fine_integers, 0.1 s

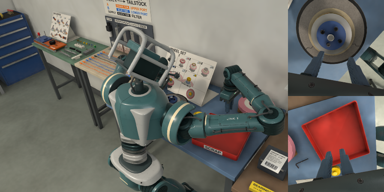R 372 -249 215, 1 0 -100, -100 0 -1, 18. L 318 142 169, -1 0 -100, -93 -36 1, 54. Base. Camera -524 -690 1007, 52 63 -57, 71 -70 -13
37158,-24893,21454,-22154,22166,-56,1821,31779,14157,16928,25901,-17712,-94,5450,0,0,0

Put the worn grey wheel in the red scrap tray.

37214,-24865,21431,-22162,22170,-56,1821,33969,13893,17761,25879,-17699,-187,5450,26,-3,-1
